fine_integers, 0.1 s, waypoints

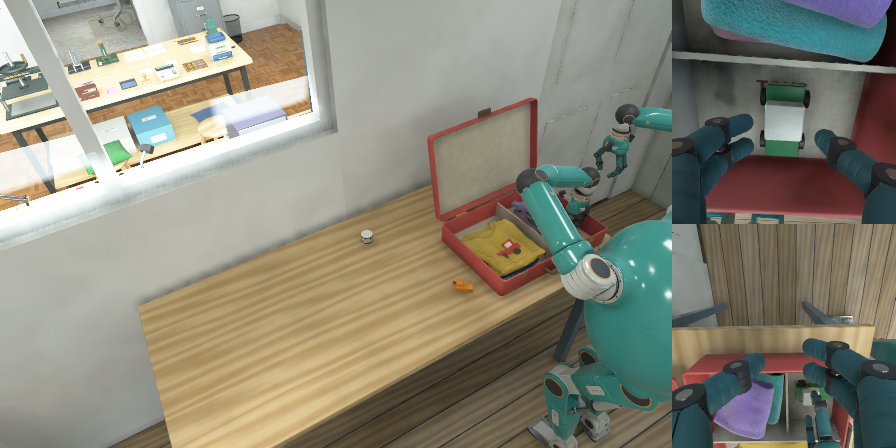R 430 -331 224, 0 0 -100, -100 0 0, 32, tips 0 -25 145, 12 24 147, -12 24 146. L 373 -127 80, 1 -1 -100, -2 -100 0, 52, tips 0 35 145, 12 -34 147, -12 -34 147. Base. Camera -363 1180 1334, 67 -31 -67, -49 -87 -9
42980,-33116,22426,-22172,22223,-34,3190,0,-2512,14514,1152,2383,14670,-1152,2392,14630,37349,-12737,8015,31365,-257,90,5228,0,3530,14548,1151,-3412,14669,-1151,-3405,14664,0,0,0

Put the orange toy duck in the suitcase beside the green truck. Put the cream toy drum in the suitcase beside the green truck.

42964,-33111,22425,-22086,22181,-203,3209,0,-2544,14505,1151,2374,14675,-1151,2411,14608,37402,-12652,11715,31447,-406,144,5189,0,3487,14551,1151,-3395,14672,-1151,-3441,14669,-3,-9,-1
